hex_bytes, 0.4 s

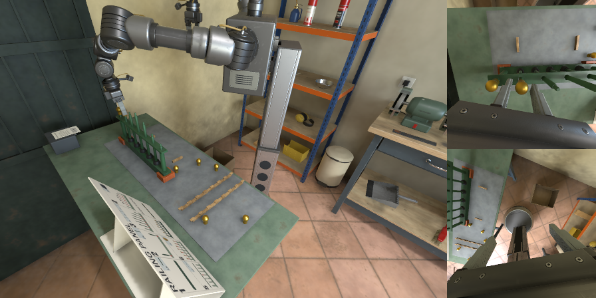R -144 203 1222, 0 100 0, 21 0 98, 110. L -455 488 931, 13 99 8, 51 0 -86, 38. Base. Camera 710, 3 60 80, 100 -6 0

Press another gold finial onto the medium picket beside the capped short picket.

80080080080080080000080780773F800800800A7C800800800
